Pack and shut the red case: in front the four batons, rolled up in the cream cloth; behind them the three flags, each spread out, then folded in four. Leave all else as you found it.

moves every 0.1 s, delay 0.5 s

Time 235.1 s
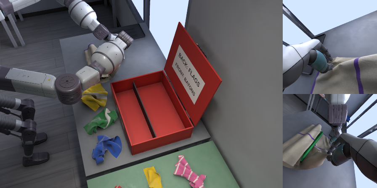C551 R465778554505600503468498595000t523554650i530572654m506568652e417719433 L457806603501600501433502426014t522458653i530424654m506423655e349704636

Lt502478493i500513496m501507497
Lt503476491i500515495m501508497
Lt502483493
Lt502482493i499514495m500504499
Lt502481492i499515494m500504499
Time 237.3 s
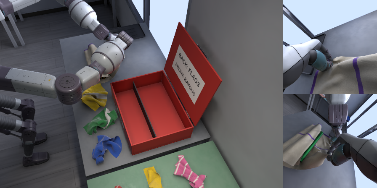C551 R465778554505600503468498595000t523554650i530572654m506568652e417719433 L457806602501600501433502426000t522447651i530430654m507434652e349704636

L497488501i499520492
L496486501
L496483501
L496484501t503476490e494488504
L498490501
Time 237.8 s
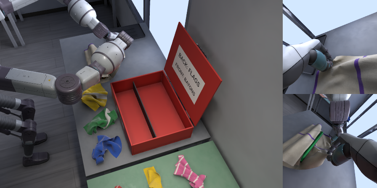C551 R465778554505600503468498595000t523554650i530572654m506568652e417719433 L457802603501600501433502426000t522447651i530430654m506434652e348701637

hold
Lt503476489
hold
L500499500
hold
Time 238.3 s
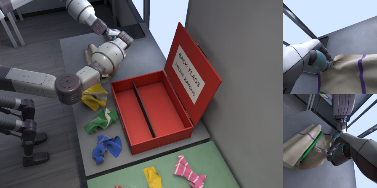C551 R465778554505600503468498595000t523554650i530572654m506568652e417719433 L455795603501600501433502426000t521447651i528429654m506434652e345696639

hold
L499499500
hold
L500499500
hold
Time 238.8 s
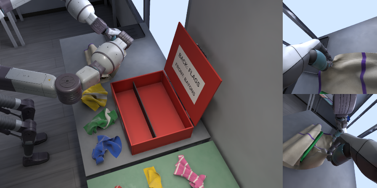C551 R465778554505600503468498595000t523554650i530572654m506568652e417719433 L455795603501600501433502426000t521447651i528429655m506434653e345696639

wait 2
R501500500501500498500 L495487500501501499500
R502501500501500497500 L490476499
R501500500501500496500 L486471498502502498500
R498498500501500497500 L484479495502502498500e488484508
R492494497501500497500 L483484495502502498500
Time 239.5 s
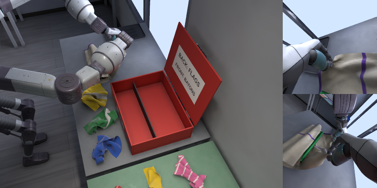C551 R465778554505600503468498595000t523554650i530572654m506568652e417719433 L454794603501600501433502426000t521447651i528429655m506434653e345696639

R485490494501500497500 L484485494502502499500
R480487493501500497500 L483485494502502499500
R478488493501500497500e496490479 L481487493502502499500
R477490492501500497500e496491480 L480490494502502498500
R477491492502500497500e495492479 L480491494502502498500
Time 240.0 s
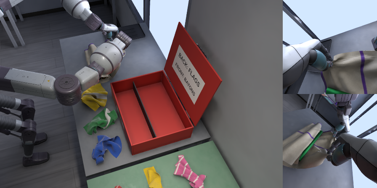C551 R465778554510599505468499595000t523554650i530572654m506568652e417719430 L448784602505600504431506428000t521447651i528429655m506434652e339690643

R477495492501500498500e495497481 L479494493502502499500
R478496492501499498500e495497482 L480495493502502499500
R477498492501499498500e495496482 L480497493502502499500
R477498492501500497500 L480497494502502498500
R477499492501500497500 L480499493501502498500
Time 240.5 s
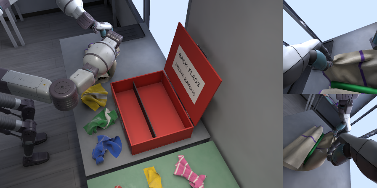C551 R454772550517598507468499595000t523554650i530572654m506568652e415715420 L439778599508599508429511431000t521447651i528429655m506434652e333686647

R478502492501500498500 L479501494501502498500e491498505
R478504492501500498500 L480504493502502499500
R479506492501500498500e494499485 L481504493502502499500
R480506493502500497500 L482505493502502498500
R480508494501500497500 L482506495502502498500
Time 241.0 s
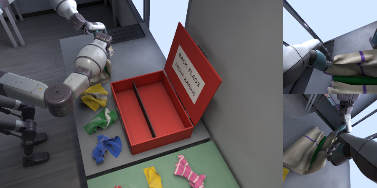C551 R443771546522597509467499595000t523554650i530572654m506568652e412713411 L429776595512599510427516434000t521447651i528429655m506434652e328685650

R479511493501500498500 L481510495502502498500
R482509494501500498500 L484509495501502498500
R489507496 L490507496
hold
R500500500
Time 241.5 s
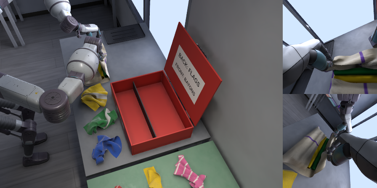C551 R433774542526596511468499595000t523554650i530572654m506568652e409714403 L419778592516598513425521437000t521447651i528429655m506434652e326685652

hold
hold
hold
hold
R500500500500500499500 L500501500
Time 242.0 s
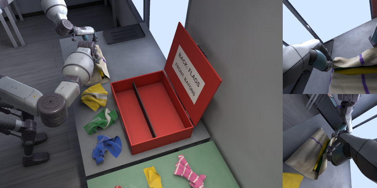C551 R428776541528595511468498595000t523554650i530572654m506568652e408715400 L415780591518597514424523438000t521447651i528429655m506434652e324688653

hold
hold
hold
hold
hold
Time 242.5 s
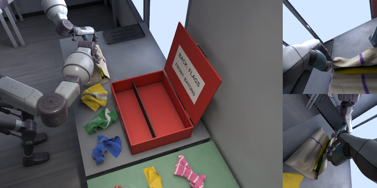C551 R428776541529595511468498595000t523554650i530572654m506568652e408715400 L415781591518597514424522438000t521447651i528429655m506434652e324688653

hold
R495498498 L495498499500501501500
R490496496501500499500 L490496497500502501500
R486494495501500498500e496494492 L487494496499502501500e491494502
R486494495501500497500 L487494496499502501500
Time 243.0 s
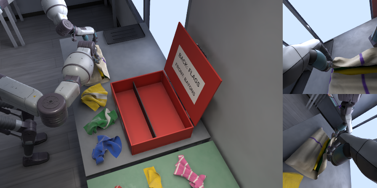C551 R428776541529595511468499595000t523554650i530572654m506568652e408715400 L415781591518597514424522438000t521447651i528429655m506434652e324688653

R487494495 L488494496499502502500
R487496495500500498500 L487496496499502502500
R487495496 L488495496499502502500
R486495496501500498500 L487495496499502502500
R486495496501500498500 L488494496499502502500e492493503
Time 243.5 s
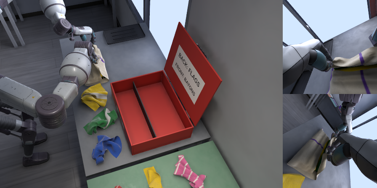C551 R424774539531594512468498595000t523554650i530572654m506568652e406713397 L410779589517598513423521440000t521447651i528429655m506434652e322686655

R487495495501500498500 L487494496499502502500
R487495495e497495495 L488494496499503501500
R487494495501500498500 L488494496499502501500
R487495496 L488495496498502502500
R487496496500500498500 L488496496498502502500
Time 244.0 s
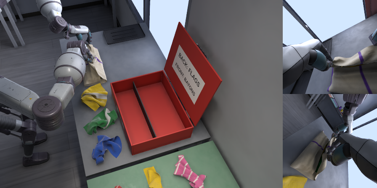C551 R417772537535593513468498595000t523554650i530572654m506568652e404713394 L404776587514598510420517443000t521447651i528429655m506434653e317685657

R492497497 L492497497
hold
hold
hold
hold
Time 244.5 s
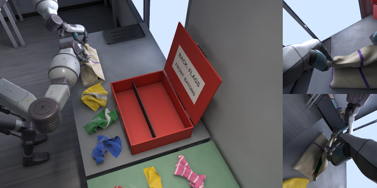C551 R411769535538592514468498595000t523554650i530572654m506568652e403712391 L398774585512599507417514446000t521447651i528429655m506434653e312683659

hold
hold
hold
B496500500
B485500500
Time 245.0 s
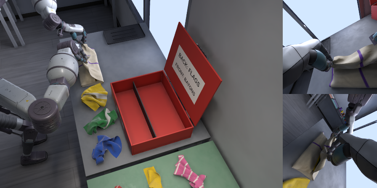C551 R410769535538591514468499595000t523554650i530572654m506568652e403711391 L397773585512599507417514446000t521447651i528429655m506434653e312683659

L499499500 B469500500
B456500500
R494496498501500499500 B452500499
B460500499
B476500500
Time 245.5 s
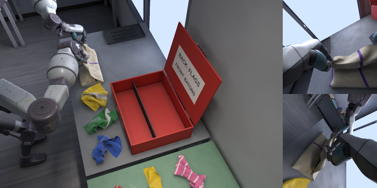C551 R409770534538592514468499595000t523554650i530572654m506568652e401711390 L396774584511599507417513446000t521447651i528429655m506434653e310683658

hold
hold
hold
hold
hold
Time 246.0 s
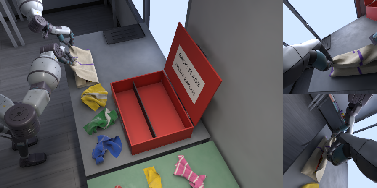C551 R388768527539591515468498595000t523554650i530572654m506568652e382712383 L375772577513599507417515446000t521447651i528429655m506434653e292683652

hold
hold
hold
R501500500
hold
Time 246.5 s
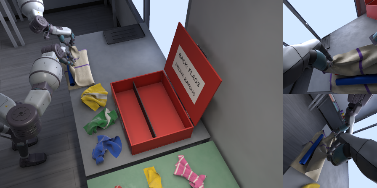C551 R390769528538591515468498595000t523554650i530572654m506568652e383712383 L377773578512599507417514446000t521447651i528429655m506434653e292683652

R499499500
hold
hold
hold
hold
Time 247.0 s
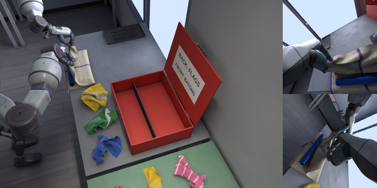C551 R391769528538591515468498595000t523554650i530572654m506568652e383712383 L377773578512599507417514446000t521447651i528429655m506434653e292683652

hold
hold
R501500500 L501500500
R503501501 L503500501 B498500500
R505500502 L505500502 B495500500
R507500502 L507500503 B492500500
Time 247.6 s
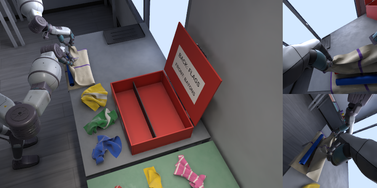C551 R390769528538591515468498595000t523554650i530572654m506568652e383712383 L377773578512599507417514446000t521447651i528429655m506434653e292683652

R509499503 L509499503 B489500500
R511499504 L511499504 B487500500
R513500505 L513500504 B485500500
R514500505 L514500505e504498498 B484500500
R515500505 L515500505e505497497 B484500500
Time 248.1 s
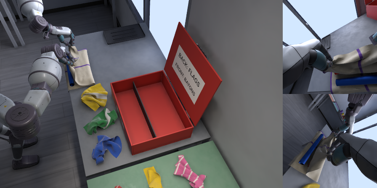C551 R391769528538591515468498595000t523554650i530572654m506568652e381712384 L378774578511599507417513446000t521447651i528429655m506434653e291683651

R515499505 L515499505e504498498 B484500500
R514501504 L513501504e504499498 B485500500
R513500504 L513499504 B486500500
R511500504 L511499504 B488500500
R509499503 L509500504 B490500500
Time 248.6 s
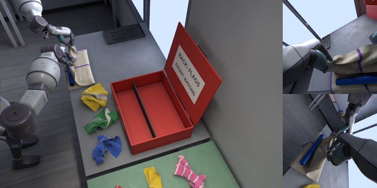C551 R391769528538591515468498595000t523554650i530572654m506568652e376711384 L377773578511599507417513446000t521447651i528429655m506434653e286683648

R506500503 L506501502 B493500500
R504501502 L504501501
R502501501
hold
hold
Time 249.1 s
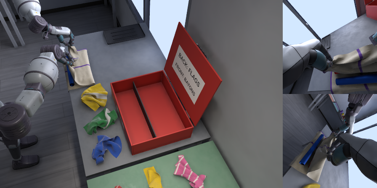C551 R390769528538591515468498595000t523554650i530572654m506568652e371712384 L377773578512599507417514446000t521447651i528429655m506434653e281683645

hold
L499499500
hold
hold
hold
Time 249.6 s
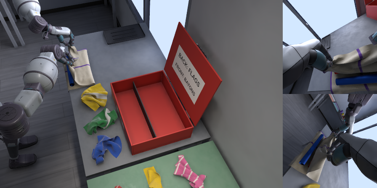C551 R390769528538591515468498595000t523554650i530572654m506568652e370712384 L377774578512599507417514446000t521447651i528429655m506434653e281683644

R494511498 L494510498501500499500
R488522496 L487519495502501498500
R484530494 L482526494502501497500
R484528495 L482525494502501497500e501515503
R484528495 L482526494502501497500e504514501
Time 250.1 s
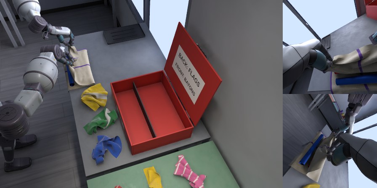C551 R390769528538591515468498595000t523554650i530572654m506568652e370712384 L377773578512599507417514446000t521447651i528429655m506434653e281683644

R484528495 L483525494502501497500
R485525495 L484522494502501497500e500524503
R485523494 L485521495502501498500e496529506
R486519495 L485518496502501498500e496527504
R486519496 L485517495501501497500e499519501
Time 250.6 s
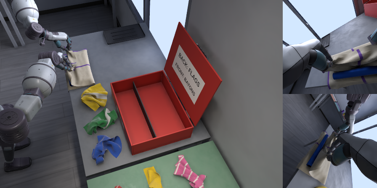C551 R383782525538591514468498595000t523554650i530572654m506568652e369719382 L369784575516598510417519448000t521447651i528429655m506434653e282690645

R486520496 L485517494501501497500
R487521495 L486519495502501497500
R489521496e497509498 L488519495e499524501
R492520497 L491519497e495527502
R498515499 L497514499e495521502
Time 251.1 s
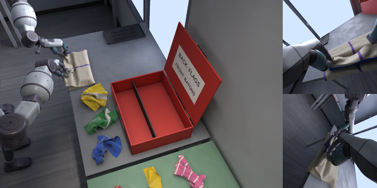C551 R376793523538591515468498595000t523554650i530572654m506568652e366725380 L362794573521597513417525450000t521447651i528429655m506434653e281702647

R503509501 L503509502e499511499
R507504502 L507504502e502501499
R508501503 L508501502
R508500503 L508500503
R508500503 L507500503
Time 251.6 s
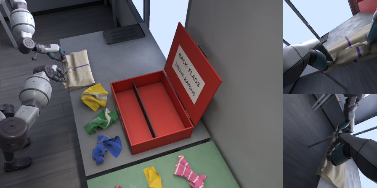C551 R371803521538591515468498595000t523554650i530572654m506568652e365730379 L357803571524596514417528451000t521447651i528429655m506434652e280712647

R508499503 L507500503
R508500503 L508500502
R508500503 L508500502
R509500502 L508500503
R509500502 L508500503
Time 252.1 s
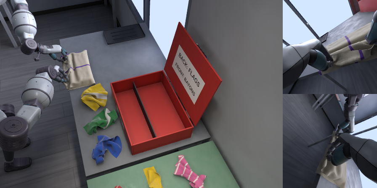C551 R375804523538591514468498595000t523554650i530572654m506568652e366730380 L361804572524596514417528451000t521447651i528429655m506434652e281712647

R508500503 L508500503
R508500503 L508500502e503497499
R508500503 L508500503e503496499
R508500503 L508500503
R508500503 L507500503
